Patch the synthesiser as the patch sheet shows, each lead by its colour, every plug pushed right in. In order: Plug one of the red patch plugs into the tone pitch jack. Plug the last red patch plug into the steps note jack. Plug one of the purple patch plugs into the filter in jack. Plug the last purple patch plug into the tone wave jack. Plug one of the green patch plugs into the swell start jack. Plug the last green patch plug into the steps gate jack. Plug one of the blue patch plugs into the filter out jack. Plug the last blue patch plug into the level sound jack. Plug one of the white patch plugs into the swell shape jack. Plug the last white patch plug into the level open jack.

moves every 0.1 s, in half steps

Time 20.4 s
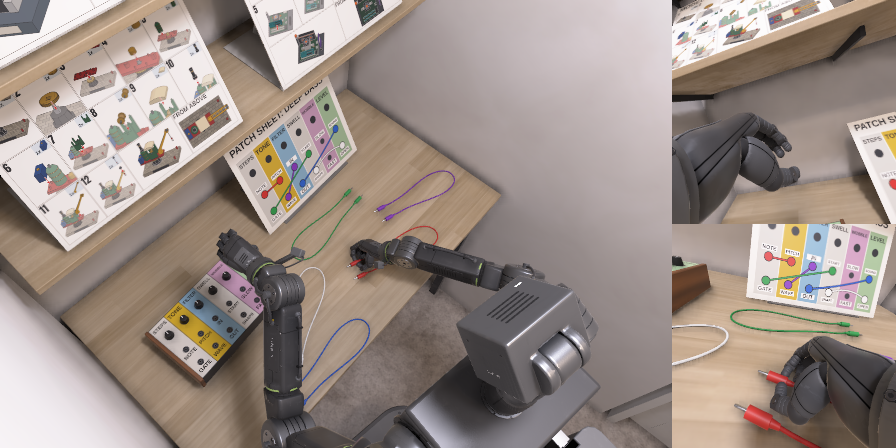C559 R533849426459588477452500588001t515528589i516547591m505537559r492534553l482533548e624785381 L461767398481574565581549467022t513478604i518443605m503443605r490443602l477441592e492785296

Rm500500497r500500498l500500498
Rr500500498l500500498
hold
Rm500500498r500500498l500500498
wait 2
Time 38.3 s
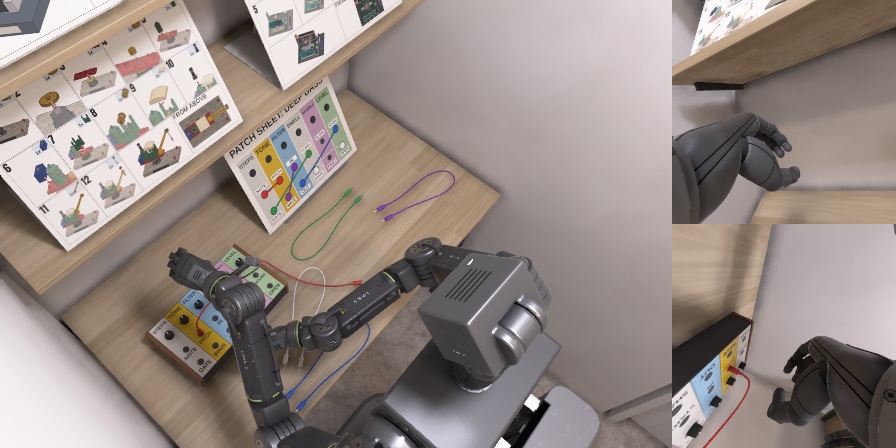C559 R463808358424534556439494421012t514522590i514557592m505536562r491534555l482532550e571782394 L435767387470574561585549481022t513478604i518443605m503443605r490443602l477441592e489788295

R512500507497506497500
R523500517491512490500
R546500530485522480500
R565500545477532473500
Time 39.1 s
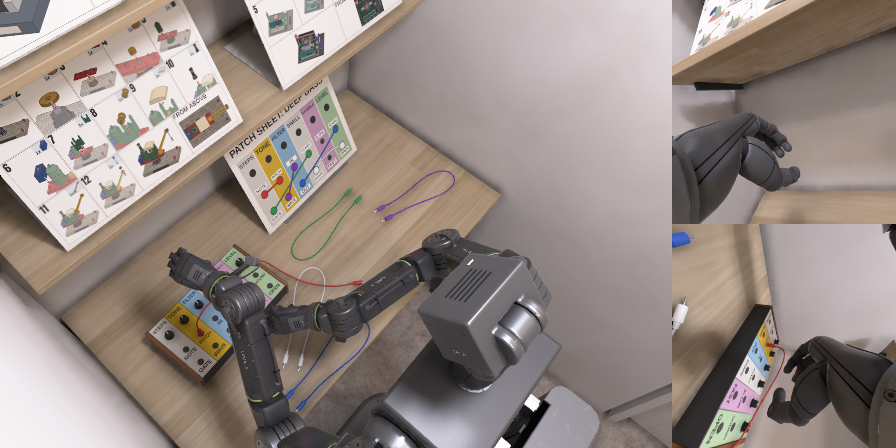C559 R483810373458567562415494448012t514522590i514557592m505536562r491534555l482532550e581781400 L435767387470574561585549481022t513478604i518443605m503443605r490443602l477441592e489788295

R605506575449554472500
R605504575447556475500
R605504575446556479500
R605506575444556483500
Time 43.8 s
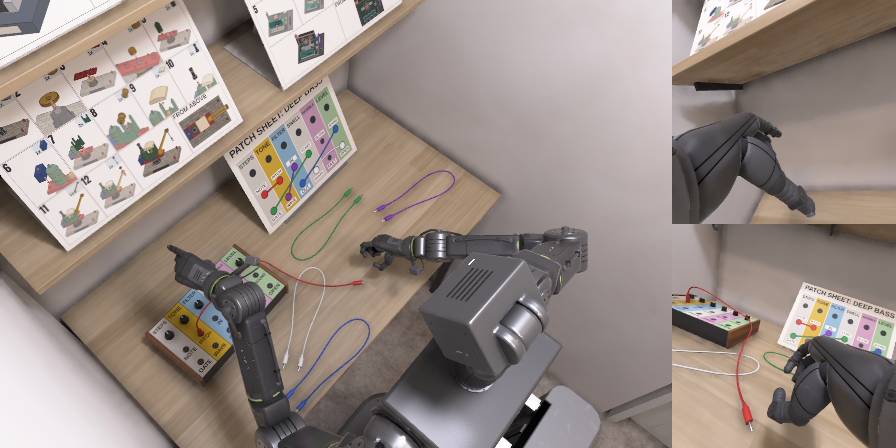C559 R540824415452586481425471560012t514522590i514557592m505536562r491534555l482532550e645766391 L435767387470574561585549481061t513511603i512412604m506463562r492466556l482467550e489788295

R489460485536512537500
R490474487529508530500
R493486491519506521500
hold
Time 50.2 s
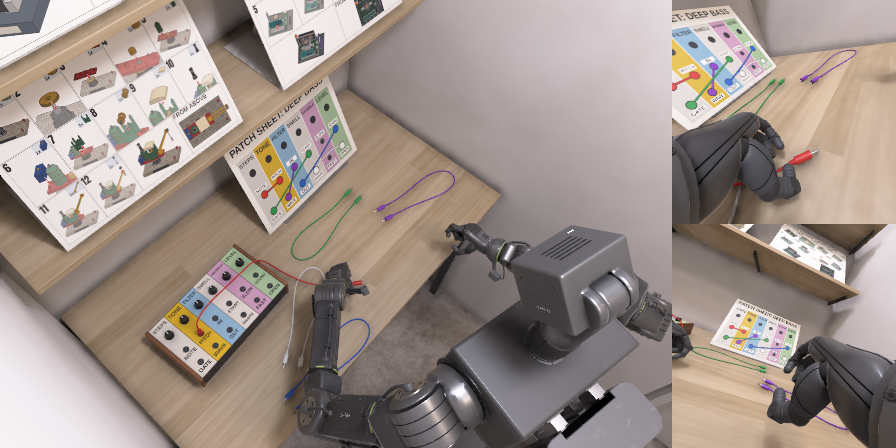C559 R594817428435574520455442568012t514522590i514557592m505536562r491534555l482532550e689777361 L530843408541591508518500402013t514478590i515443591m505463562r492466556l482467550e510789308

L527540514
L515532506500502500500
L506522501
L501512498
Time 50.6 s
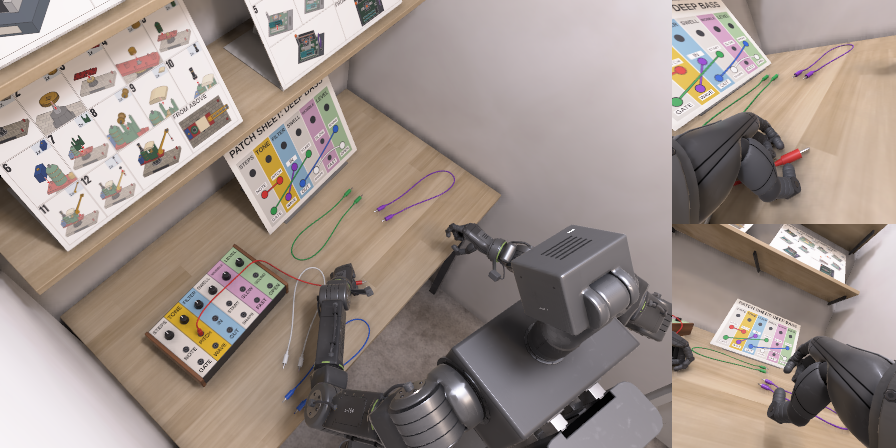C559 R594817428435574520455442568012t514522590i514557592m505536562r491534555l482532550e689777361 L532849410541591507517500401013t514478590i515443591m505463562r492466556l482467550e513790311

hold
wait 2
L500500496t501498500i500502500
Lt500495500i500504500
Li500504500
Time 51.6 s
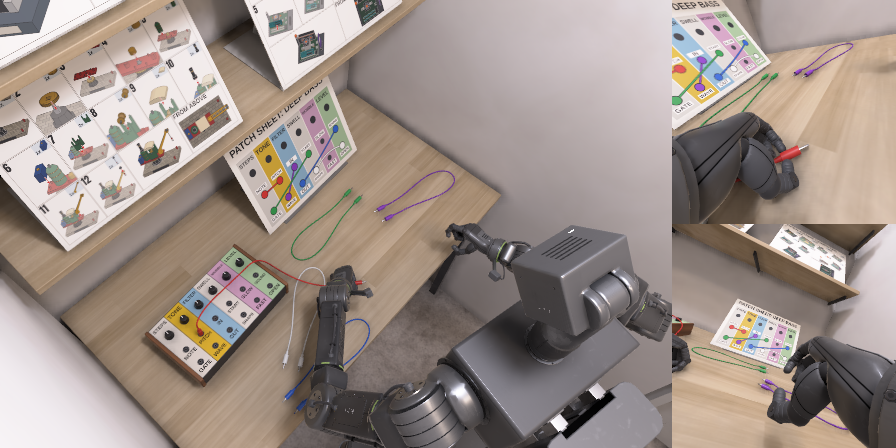C559 R594817428435574520455442568012t514522590i514557592m505536562r491534555l482532550e689777361 L532849409541591507517500401004t515473590i515450592m506463562r492466556l482467550e513790311

Li501505500
Lt500499499i500503498
Lt501491495i502509494m500500498r500500498l500500498
Lt502484491i503515489m500500497
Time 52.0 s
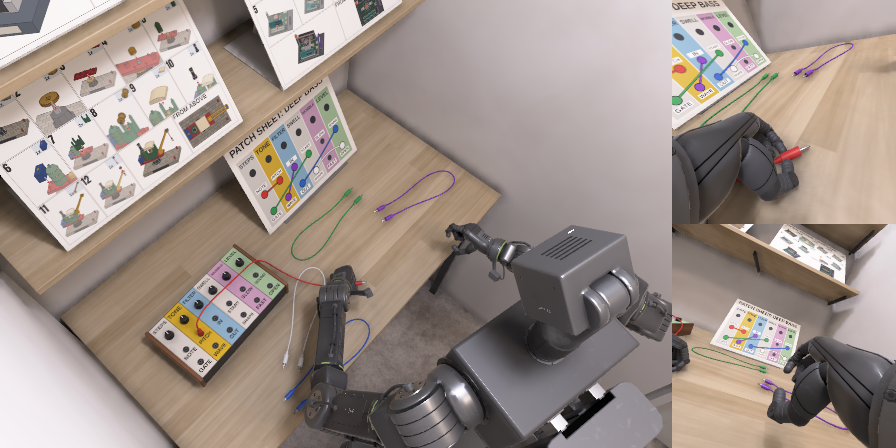C559 R594817428435574520455442568012t514522590i514557592m505536562r491534555l482532550e689777361 L532849409541591507517500401003t515473590i515452592m506463562r492466556l482467550e513790311

Lt501489494i502510494r500500497l501500498
Lt501492497i501508497m500500497l501500498
Lm500500497r500500498
Lr500500498l500500498
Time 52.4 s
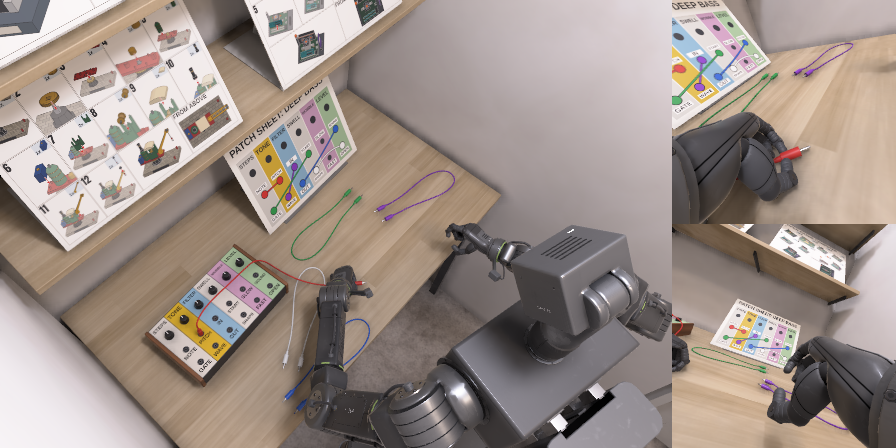C559 R594817428435574520455442568012t514522590i514557592m505536562r491534555l482532550e689777361 L532849409541591507517500401001t514472590i515453591m506463558r492466552l483467547e513790311

Lm500500497r500500498l500500498
hold
Li502508495m500500498r500500498l500499498
Lm500500498r500500498
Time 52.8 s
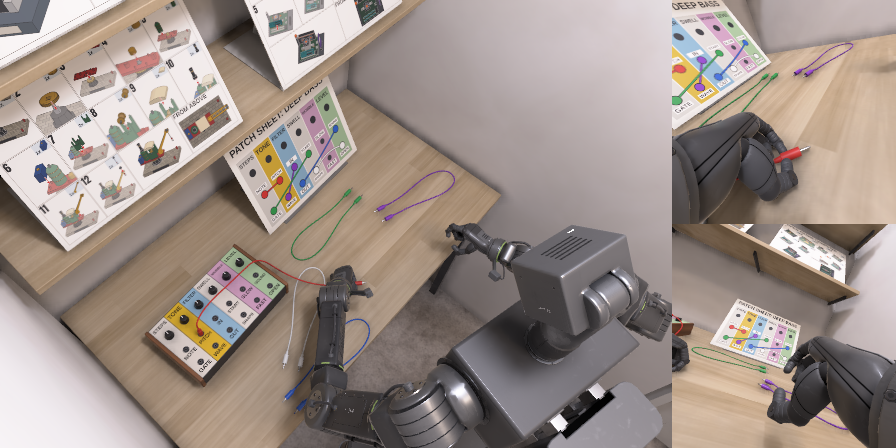C559 R594817428435574520455442568012t514522590i514557592m505536562r491534555l482532550e689777361 L532849409541591507517500401001t514472590i515453591m506463555r492467550l482467545e513790311

hold
hold
L501498498m500499499r500499499l500499499
L499494497
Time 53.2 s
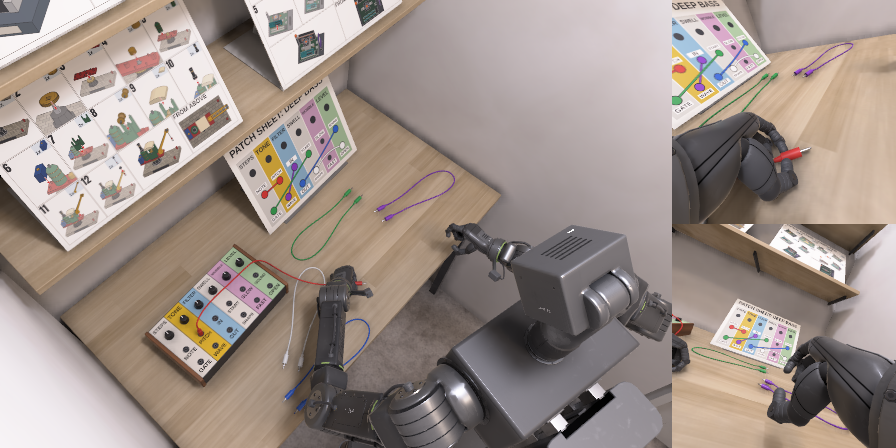C559 R594817428435574520455442568012t514522590i514557592m505536562r491534555l482532550e689777361 L532849409541591507517500401002t514472590i517453591m506463553r492466548l482466544e513790311

L499484497
L499472497
L501454498t502491496r500499499l500500499
L501438498
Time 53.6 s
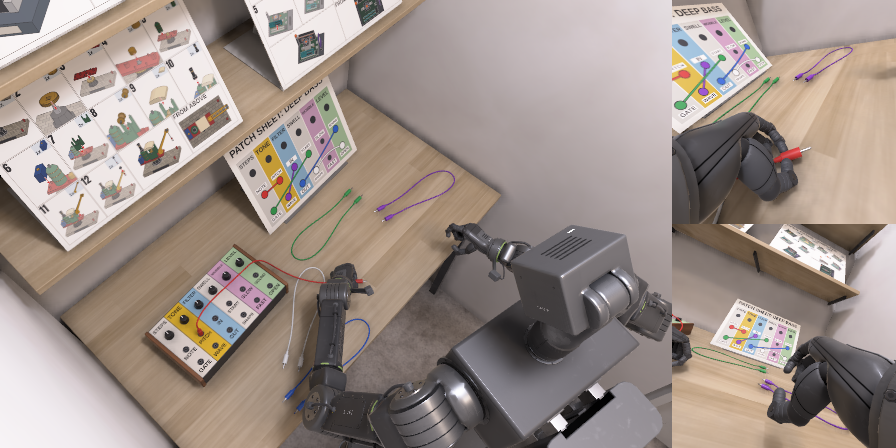C559 R594817428435574520455442568012t514522590i514557592m505536562r491534555l482532550e689777361 L532844409541591507517500401002t514472590i517453591m506462553r492465548l482465543e512790310

L496424494
L488416488501502503500t502489494i500510494r499499499
L473416477500508504500t503486493i501512493
L459420465501514509500t503484492i501514491
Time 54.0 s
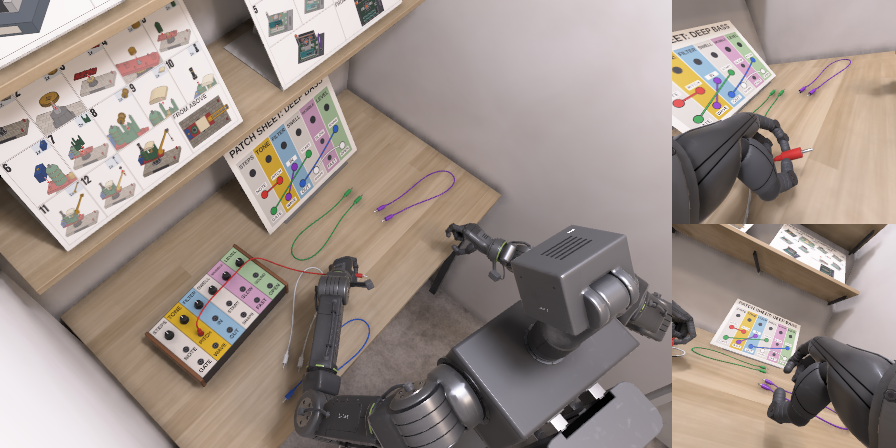C559 R594817428435574520455442568012t514522590i514557592m505536562r491534555l482532550e689777361 L530831407539592507515501401001t514472590i519453591m506462553r491464547l482465543e508788307

L440428452502518512500t504482490i499515489
L428432441500520515500t504481488i502517488
L420436433498522519500
L419440426496522524500
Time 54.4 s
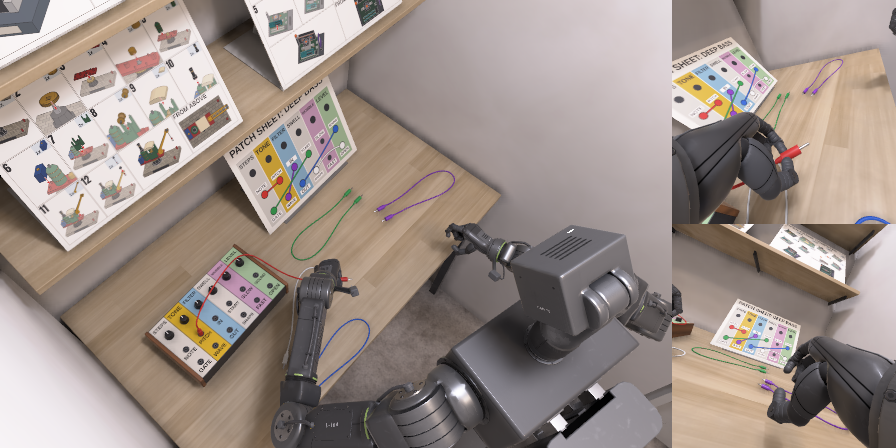C559 R594817428435574520455442568012t514522590i514557592m505536562r491534555l482532550e689777361 L518820398531595503504502400001t516471590i516453591m506462553r491464547l481465543e498782300

L421446420493520532500
L424450418490518539500
L429456417490516544500
L434460420489514545500
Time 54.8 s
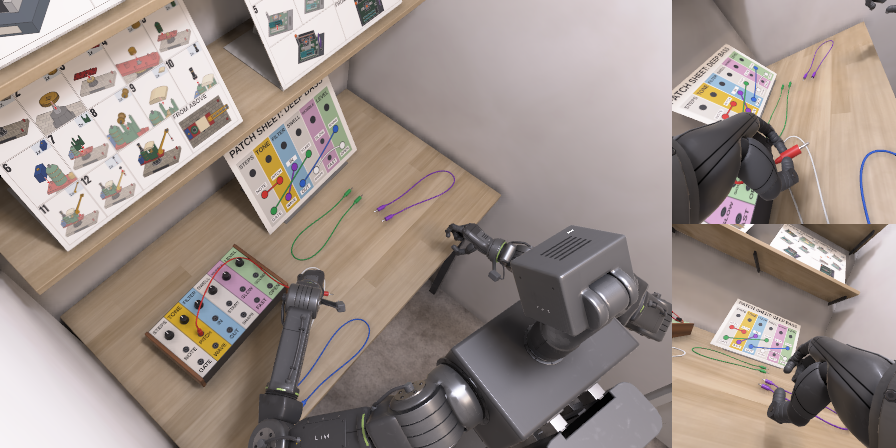C559 R594817428435574520455442568012t514522590i514557592m505536562r491534555l482532550e689777361 L505812385509600497495497400001t516471590i516453591m506462553r491464547l481465543e488772290

L446468433491512537500
L459476450492510529500
L474486469495506517500
L487492484496504509500t502484491i503515490
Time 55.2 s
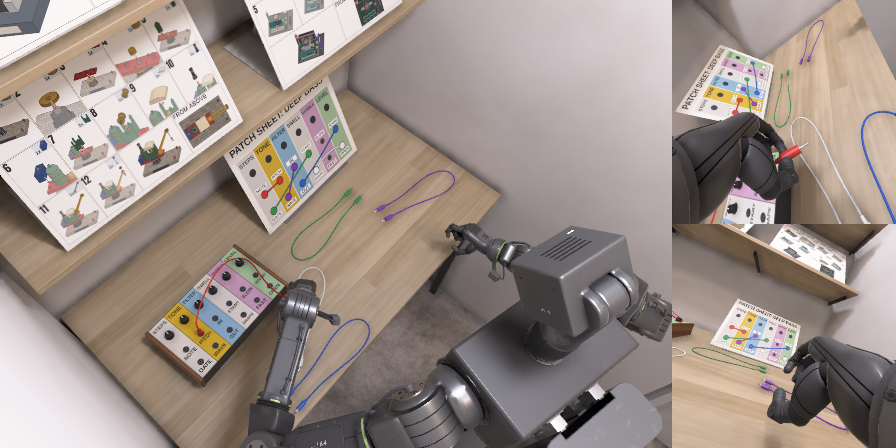C559 R594817428435574520455442568012t514522590i514557592m505536562r491534555l482532550e689777361 L498809377494600493490493401001t516471590i516453591m506462553r491464547l481465543e484766284

Lt501489494i502511493m500500499
Lt501492496i501508496
Lr500499500
hold
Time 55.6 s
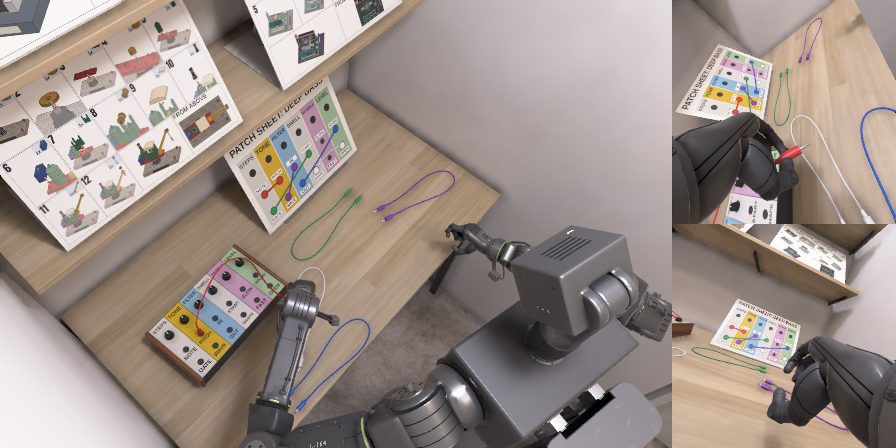C559 R594817428435574520455442568012t514522590i514557592m505536562r491534555l482532550e689777361 L498809376492599492490491401002t516472590i515453592m506462552r491464547l481465543e484765284

hold
B506497500
B517492500
B529487500
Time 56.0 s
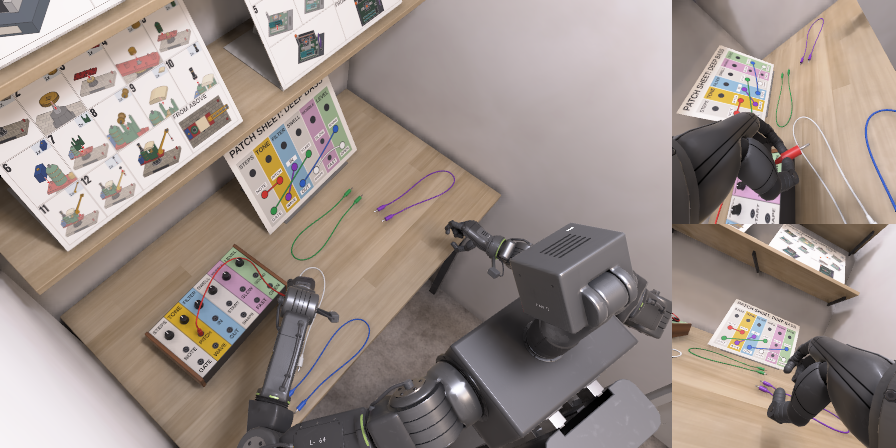C559 R593816430435573520455442568012t514522590i514557592m505536562r491534555l482532550e689777364 L497808378492599493490492401002t516472590i515453592m506462552r491463547l481465543e483765287

B539482500
B548478500
B554476500
B556475500
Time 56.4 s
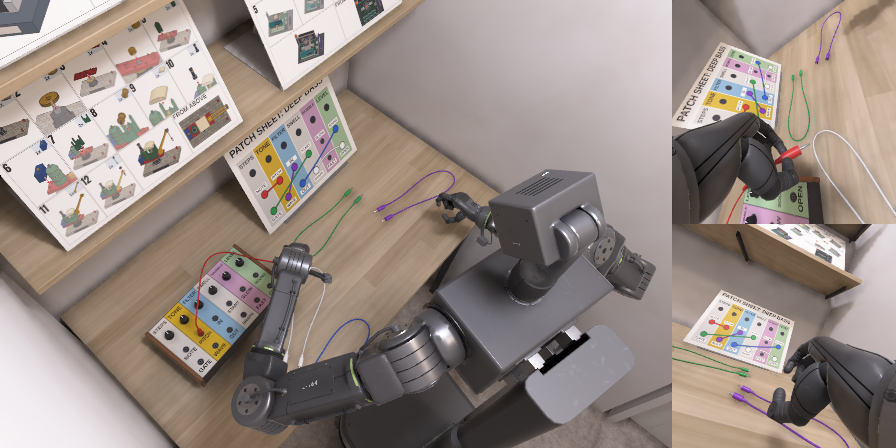C559 R589817456435574520455442568012t514522590i514557592m505536562r491534555l482532550e685777386 L493809404492599492490491401002t516472590i515453592m506462552r491463547l481465543e480765308

B555474499
B553475499
B548478500
B540482500
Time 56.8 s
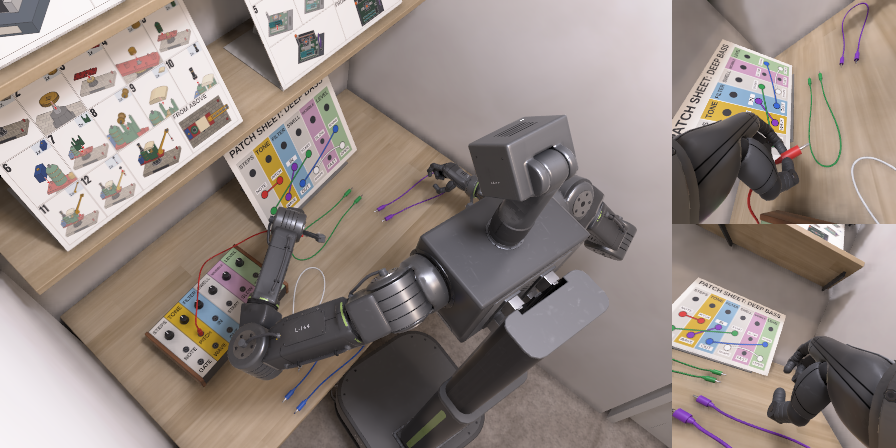C559 R586817480435574520455442568012t514522590i514557592m505536562r491534555l482532550e682777410 L489809429492599492490491401002t516472590i515453592m506462552r491463547l481465543e476765333

B529487500
B518492500
hold
hold
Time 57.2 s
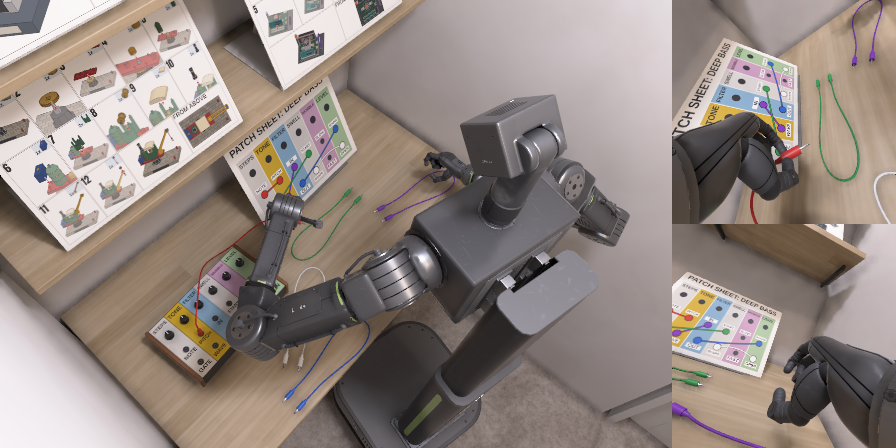C559 R584817487435574520455442568012t514522590i514557592m505536562r491534555l482532550e680777419 L488809436492599492490491401002t516472590i515453592m506462552r491463547l481465543e474765342

hold
hold
hold
hold
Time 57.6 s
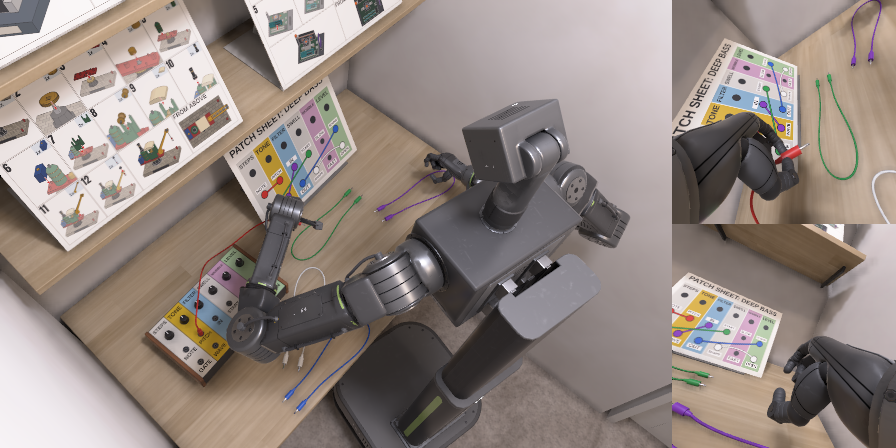C559 R584817486435574520455442568012t514522590i514557592m505536562r491534555l482532550e680777419 L488809435492599492490491401002t516472590i515453592m506462552r491463547l481465543e474765342

hold
hold
hold
hold
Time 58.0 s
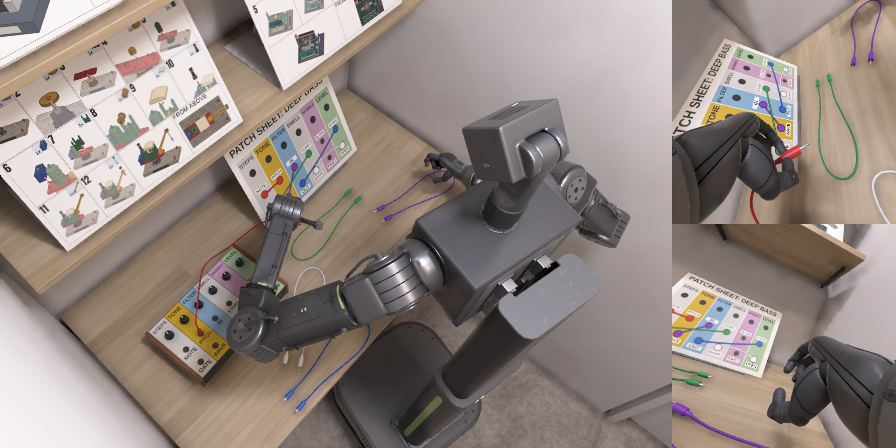C559 R585817486435574520455442568012t514522590i514557592m505536562r491534555l482532550e680777419 L488808435492599492490491401002t516472590i515453592m506462552r491463547l481465543e474765342

hold
L501498498t500492496i502508495m500500501
L497490488503506503500
L491480476507512505500
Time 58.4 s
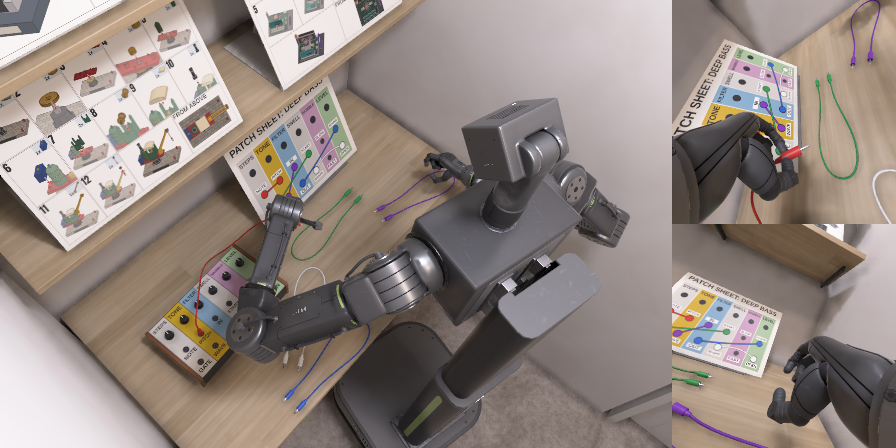C559 R584817486435574520455442568012t514522590i514557592m505536562r491534555l482532550e680777419 L488808434491599493488492401002t515472590i517453591m506462553r491463547l481465543e474765342

L480464455511522509500
L472450438518532514500
L462438421523540518500t501491496i500509495
L458432410526544520500t502488494i501511493
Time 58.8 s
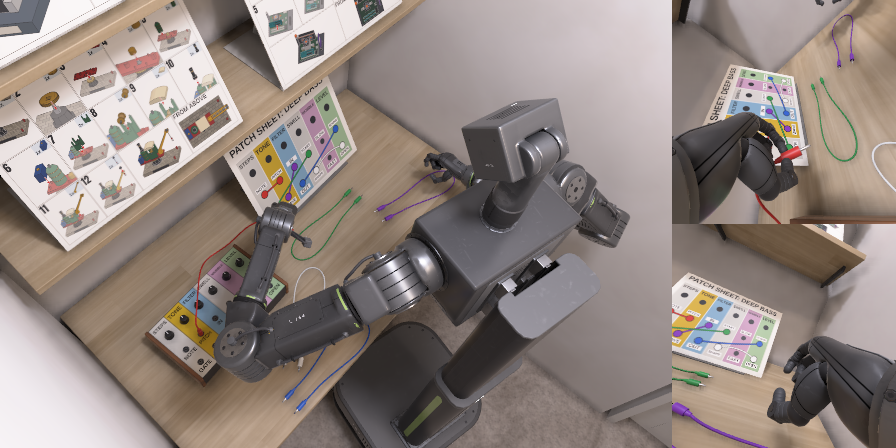C559 R584817486435574520455442568012t514522590i514557592m505536562r491534555l482532550e680777419 L483800425483598505471500404002t515472590i516453591m506462553r491463547l481465543e471753330

L452440403525540522500t502486493i502513492
L445454400524534525500t502484492i503514491
L437476397522524531500t503483490i504516489
L431492397522516535500t503481489i504517487
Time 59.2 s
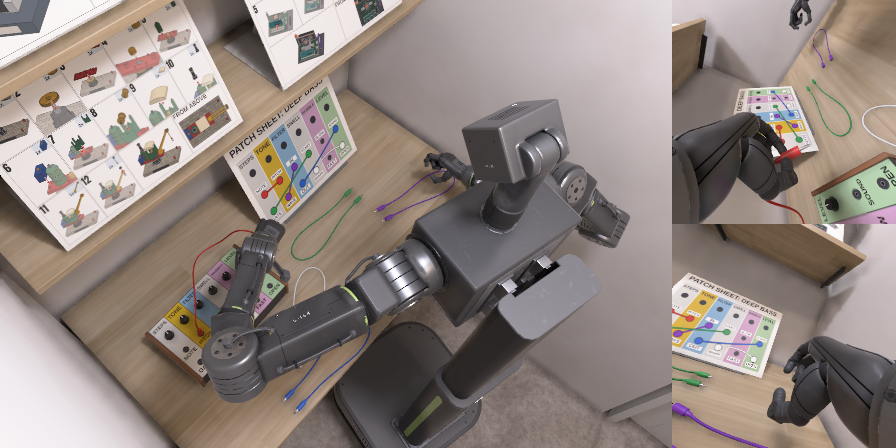C559 R584817486435574520455442568012t514522590i514557592m505536562r491534555l482532550e680777419 L473793409470593522454507412001t515471590i516453591m506462553r491463547l481465543e471721316

L428502393521514537500t503482489
L430504389522514535500
L429500387524516534500
L431494386526518531500
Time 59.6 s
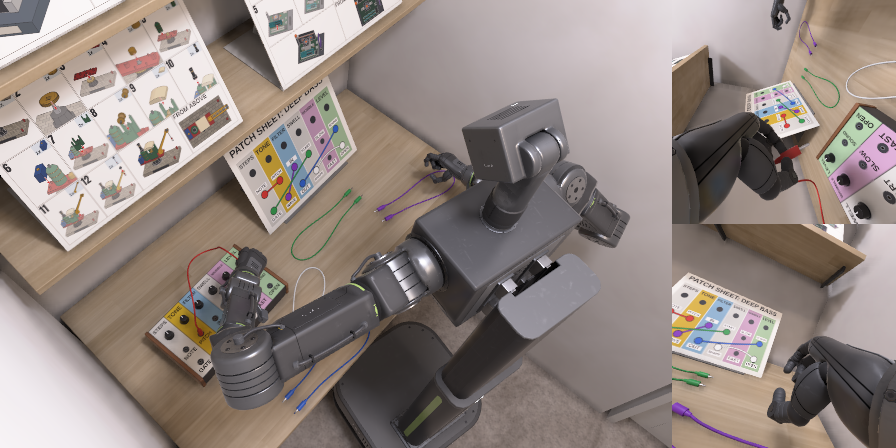C559 R584817486435574520455442568012t514522590i514557592m505536562r491534555l482532550e680777420 L460793392455581537445508417000t515471590i516453591m506462553r491463547l481465543e478705309

L431488388529520530500e524454491
L433488388529522530500e515472496
L430498394526516531500
L430514398524508534500
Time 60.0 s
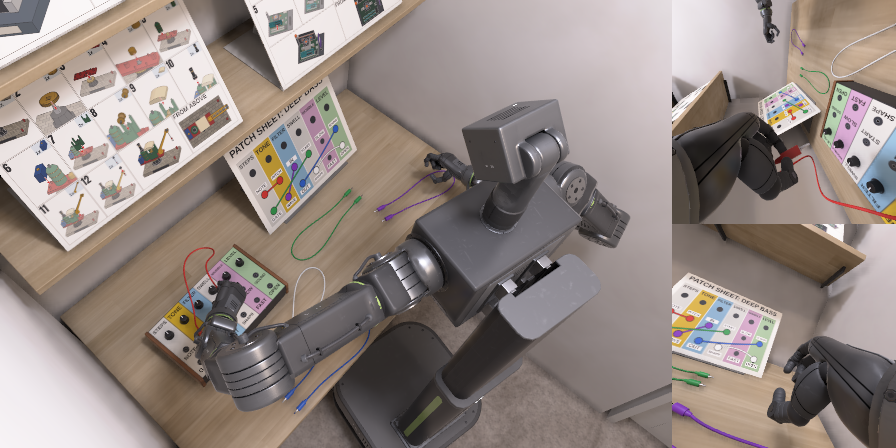C559 R584817486435574520455442568012t514522590i514557592m505536562r491534555l482532550e680777419 L448792374448566554435510425000t515471590i516453591m506462553r491463547l481465543e481700308

L428532404521498537500
L426548408519490541500
L427556416518486540500
L429562426514486539500
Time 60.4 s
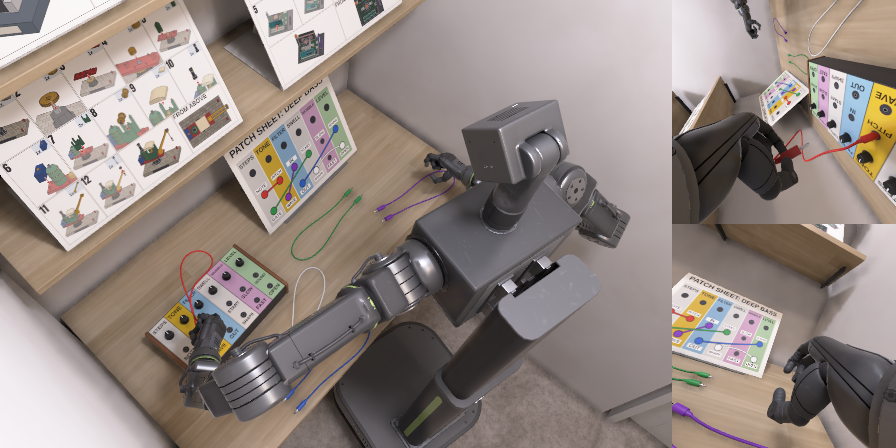C559 R584817486435574520455442568012t514522590i514557592m505536562r491534555l482532550e680777420 L436798359433546559436505423000t515471590i516453591m506462553r491463547l481465543e479709306

L438566447510488533500
L445570470507490525500
L455572494
L463570510
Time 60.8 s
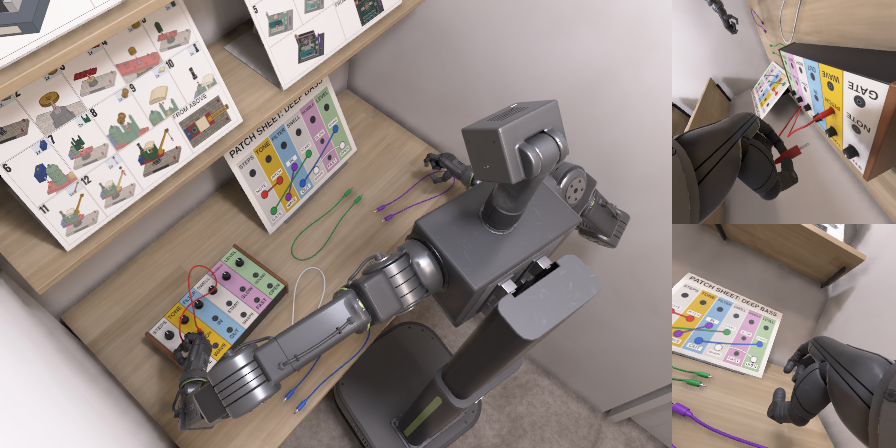C559 R584817486435574520455442568012t514522590i514557592m505536562r491534555l482532550e680777419 L427809354426535558439501421000t515471590i516453591m506462553r491463547l481465543e475723309

L473560517
L482548516
L491530511
L497516507
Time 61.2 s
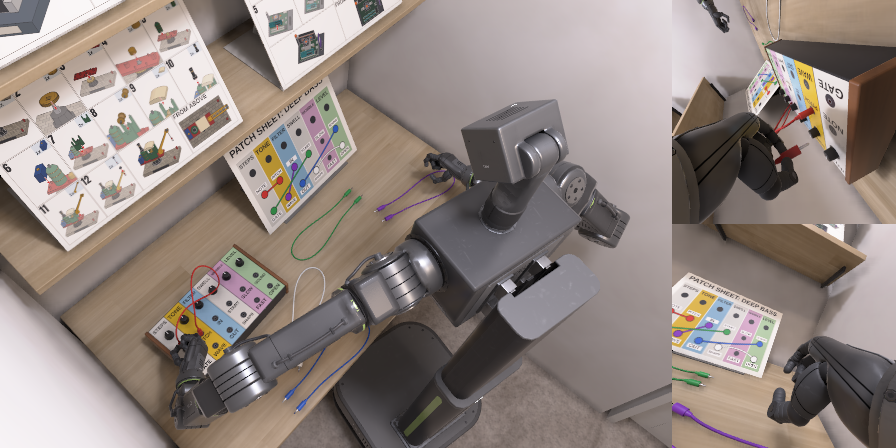C559 R584817486435574520455442568012t514522590i514557592m505536562r491534555l482532550e680777419 L423817356425534557439500421001t515471590i516453591m506462553r491463547l481465543e473732314

Lt502486492i503514490m500500499
Lt501491495i502510494r500500499l500499499
Lt501493496i502508495
hold
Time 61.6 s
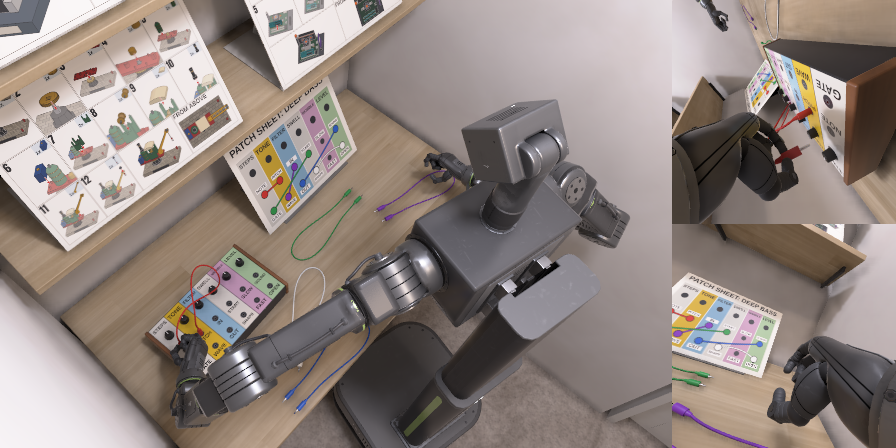C559 R584817486435574520455442568012t514522590i514557592m505536562r491534555l482532550e680777419 L423817356425534557440500420002t515472590i517453591m506462552r491464546l481464542e473733314

Lt501492496l501500501
hold
hold
hold
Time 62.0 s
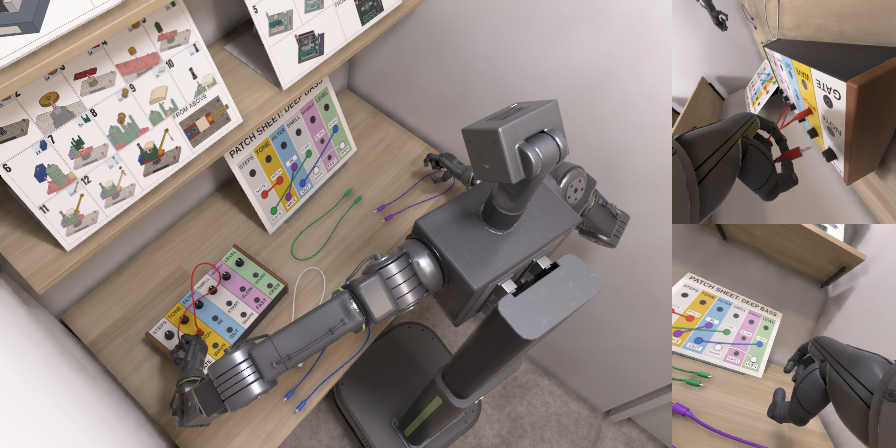C559 R584817486435574520455442568012t514522590i514557592m505536562r491534555l482532550e680777419 L423817356425534557440500420002t515472590i518454591m506462552r491463546l482464543e473733314

L501506503504500500500
L501516507507500499500
L501526509509500499500
L500532511508500497500
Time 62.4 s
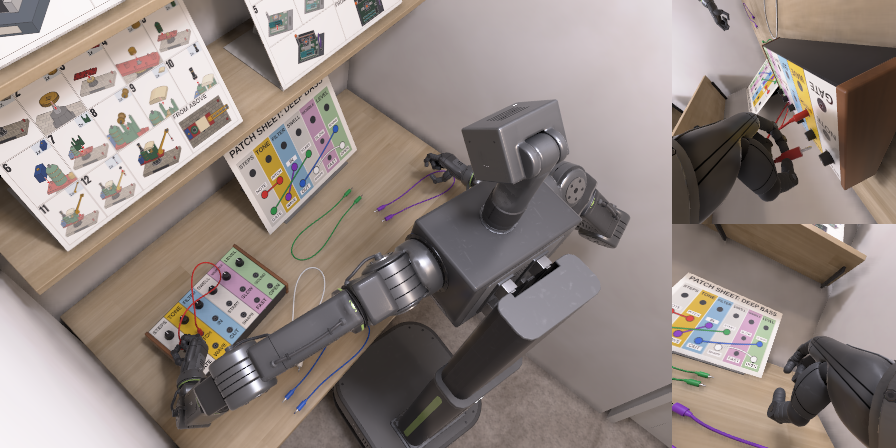C559 R584817486435574520455442568012t514522590i514557592m505536562r491534555l482532550e680777419 L423820357425533558440503420002t515472590i518454591m506462552r491463546l482464543e472737315

L501530509
L500522504
L502512501502498501500t503491496m500500501r500500501
hold
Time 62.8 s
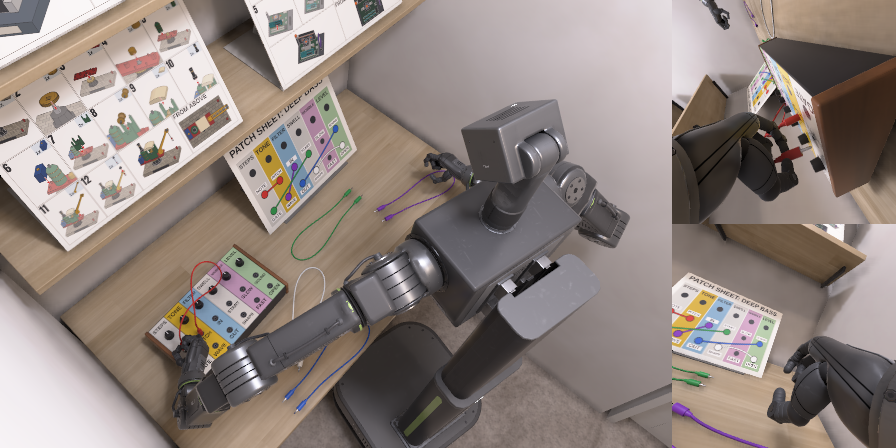C559 R584817486435574520455442568012t514522590i514557592m505536562r491534555l482532550e680777419 L423824358426532558440506420002t515472590i518454591m506462552r491464547l482464543e472742318

hold
L502498501500500500500
hold
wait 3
L501500503
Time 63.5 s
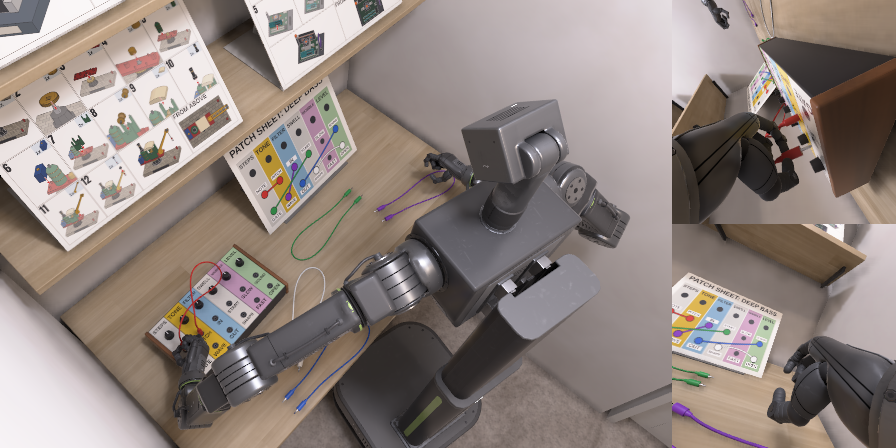C559 R584817486435574520455442568012t514522590i514557592m505536562r491534555l482532550e680777419 L423824358426532558440506420002t515472590i518454591m506462553r491464547l482464543e472742318

L502502505
L501506507
L502510505
L501512503
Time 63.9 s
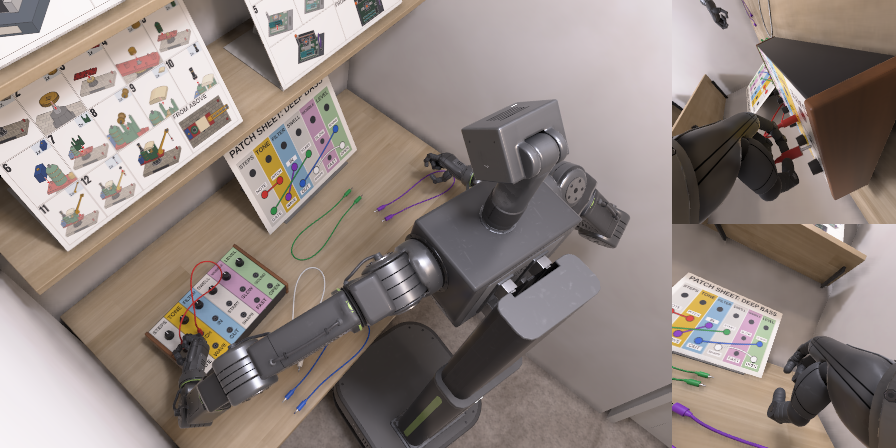C559 R584817486435574520455442568012t514522590i514557592m505536562r491534555l482532550e680777419 L423825359426532558440506420002t515472590i518453591m506462553r491464547l482464543e472743318

L502510501
L502506501
hold
Lt503488494i499510494
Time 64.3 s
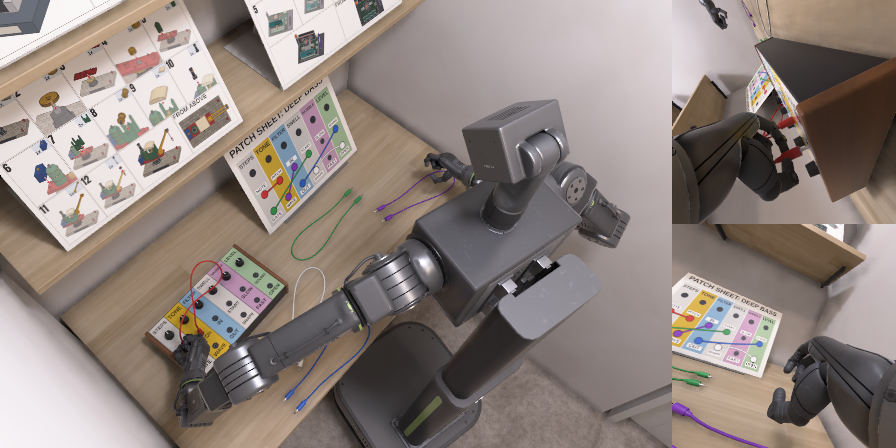C559 R585817486435574520455442568012t514522590i514557592m505536562r491534555l482532550e680777419 L423826359425532558440506420002t515472590i518453591m506462553r491464547l482464543e473745319

Lt504486493i500511493
Lt504484492i500513492
Lt504483490i501515490
Lt505481488
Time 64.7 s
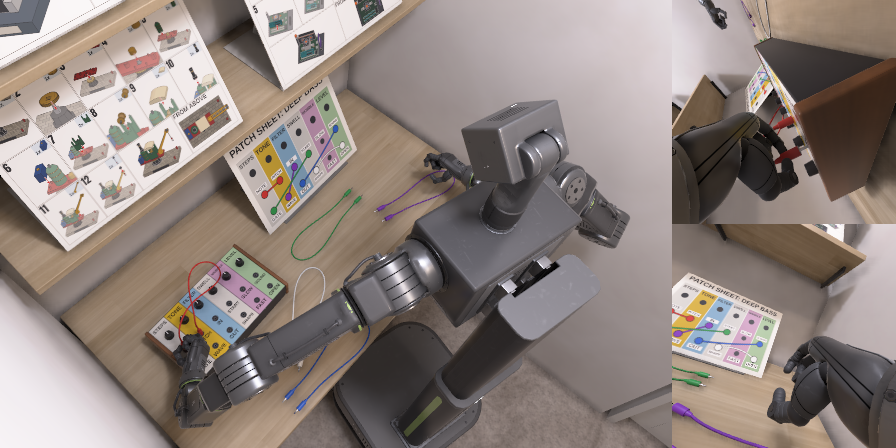C559 R584817486435574520455442568012t514522590i514557592m505536562r491534555l482532550e680777419 L423826359425532558440505420002t515472590i516454591m506462553r491464547l482464543e473745319

Lt505480488i504516489
hold
L502502501
hold
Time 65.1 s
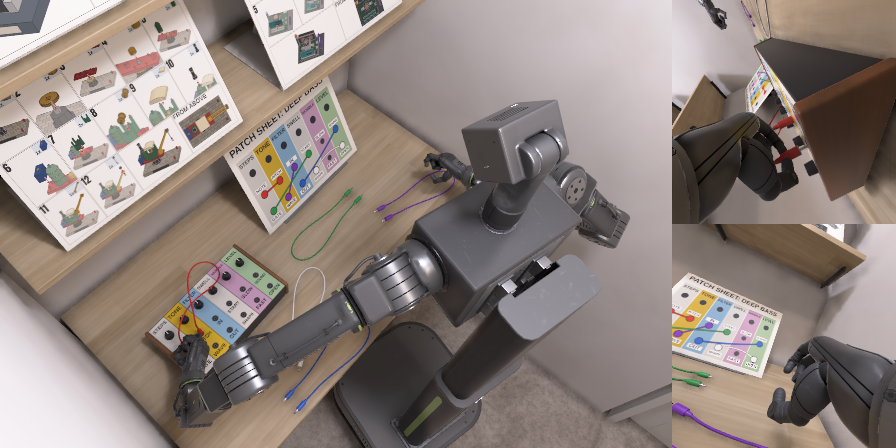C559 R584817486435574520455442568012t514522590i514557592m505536562r491534555l482532550e680777419 L422826359425532558440505420001t515472590i516454591m506462553r491464547l482464543e473745319

L502504501
L501506498
L499508497
L497510497
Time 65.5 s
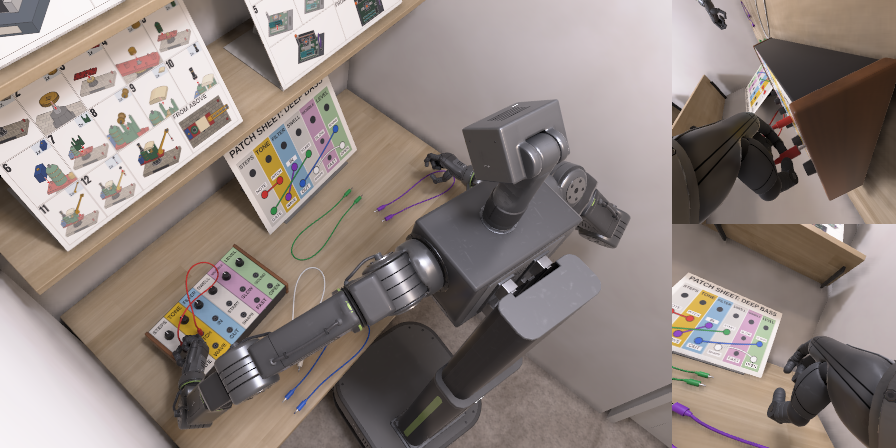C559 R585817486435574520455442568012t514522590i514557592m505536562r491534555l482532550e680777419 L422827359425532558440505420001t515471590i516454591m506462553r491464547l482464543e473746319

L497514497
L497518497501500498500
L499520497
L498522499
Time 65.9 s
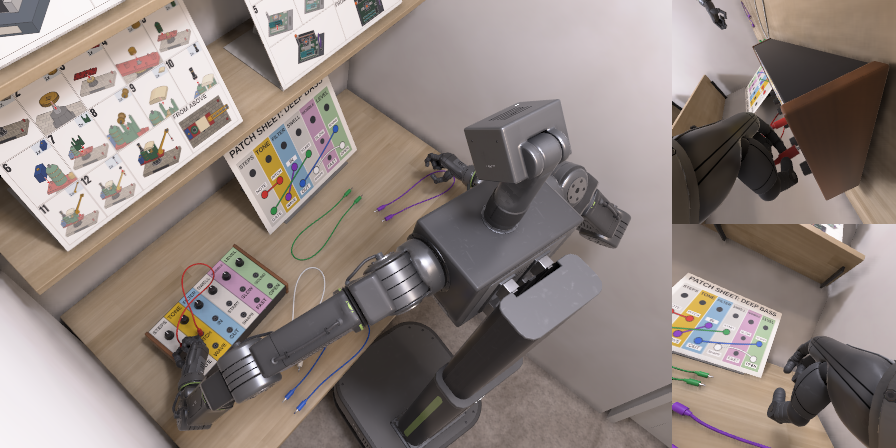C559 R585817486435574520455442568012t514522590i514557592m505536562r491534555l482532550e680777419 L422828358426532559440506420000t515471589i516453591m506462553r491464547l482464543e473748320

L498524499
L497526501t503482490i504517488
L497528501
L497526501
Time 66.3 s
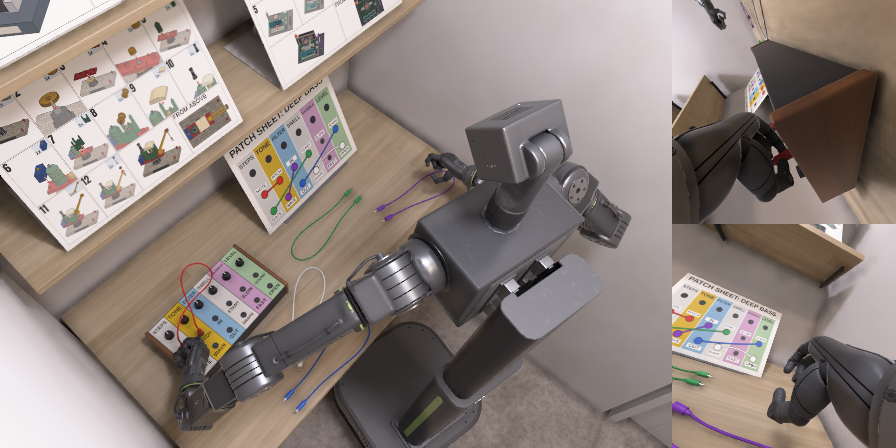C559 R585817486435573520455442568012t514522590i514557592m505536562r491534555l482532550e680777419 L422830358426532559440506420000t510470588i515453591m506462553r491464547l482464543e474751321

hold
L496518500
hold
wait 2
L492518503
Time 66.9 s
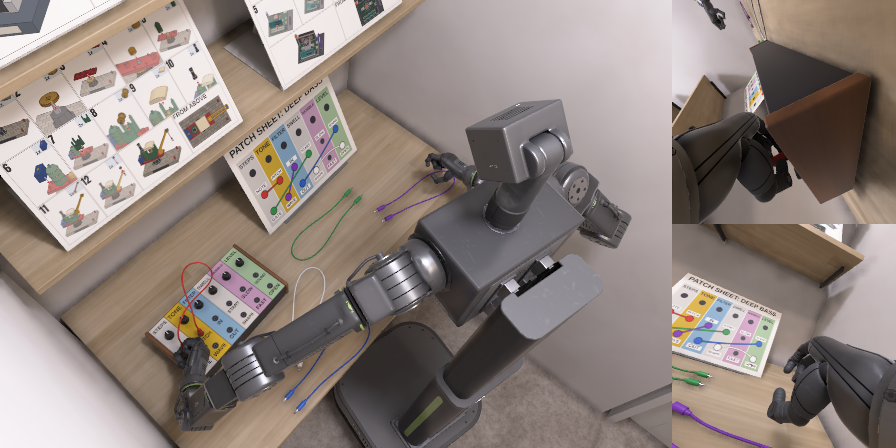C559 R585817486435573520455442568012t514522590i514557592m505536562r491534555l482532550e680777419 L422831358426532559440506420000t509470588i515452591m506462553r491464547l482464543e474752322

L489518504
L488520502
L489520500
L491518496
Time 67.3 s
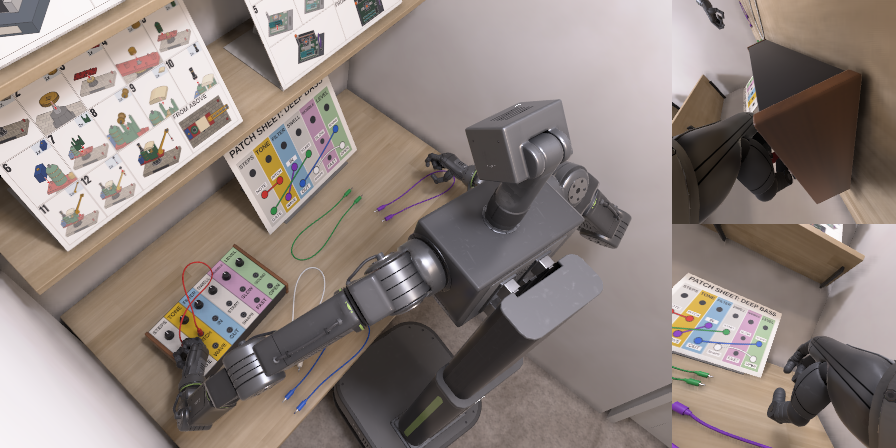C559 R585817486435574520455442568012t514522590i514557592m505536562r491534555l482532550e680777419 L421832358426532559440506420000t511468587i515453591m506462552r491464547l482464543e474754323

L499512493t506486493i504518487
L508508492t506484492i505519485
L512508497
L512508498
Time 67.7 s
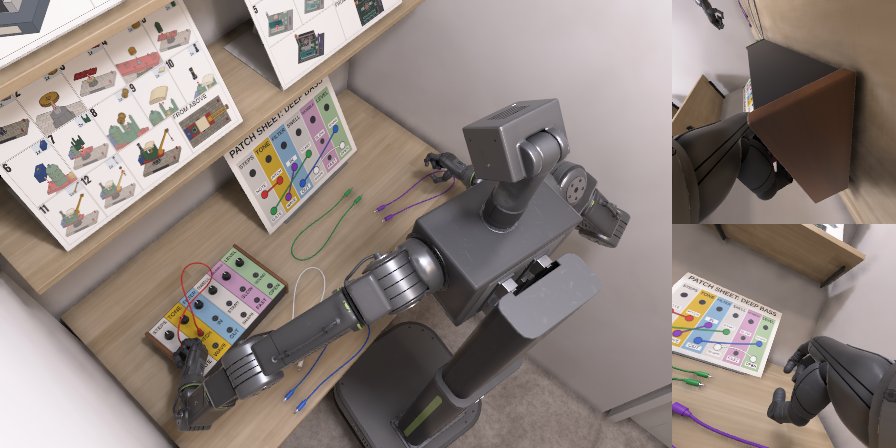C559 R585817487435574520455442568012t514522590i514557592m505536562r491534555l482532550e680777419 L421832358425532558440506420000t511467588i516454592m506462552r491464547l482464543e474754323

L510510502
L506510501
L505510498
L504510495
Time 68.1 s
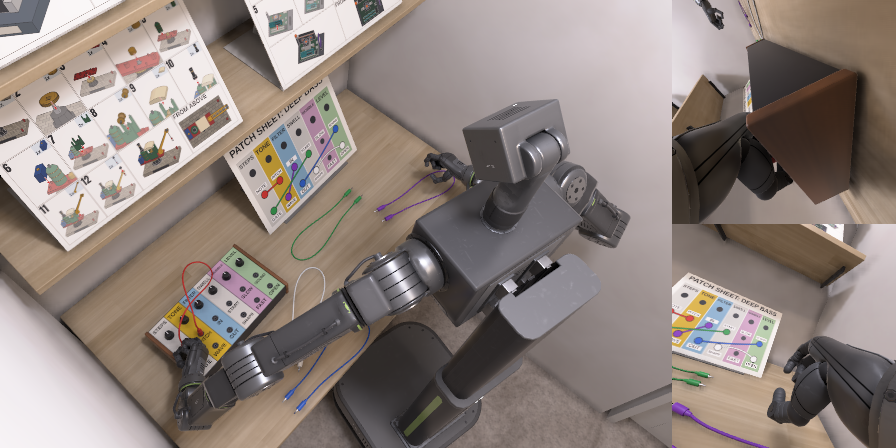C559 R585817486435574520455442568012t514522590i514557592m505536562r491534555l482532550e680777419 L421832359425532558440506420000t511468588i516455592m506462552r491464547l482464543e474754323

hold
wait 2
L507508494t504487493i503514490m500500501
L506506496t501495498i501505497
L508502497t500501500i500499500
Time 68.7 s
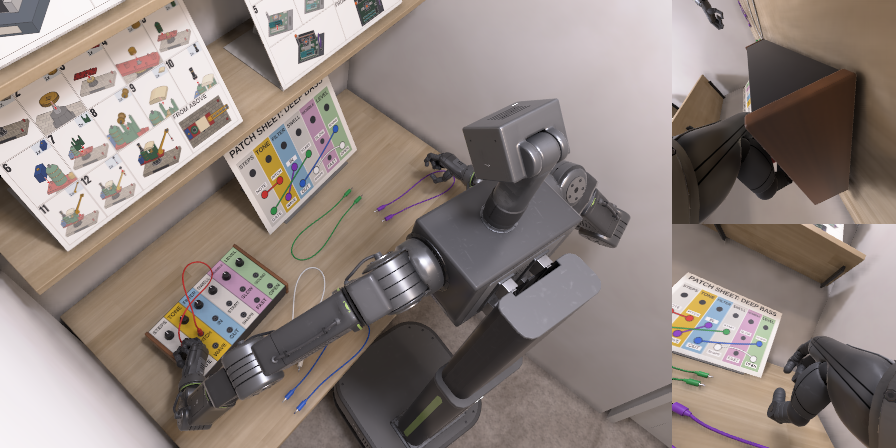C559 R585817486435574520455442568012t514522590i514557592m505536562r491534555l482532550e680777419 L421833359426532558440506420000t510468589i516455592m506461552r491464547l482464543e474754323

L509498499t501501500
L511496500t501502499i500499499
L510494502t501502499i500499499
L509492499t501505499i499493498m500500502r500500501l500501501
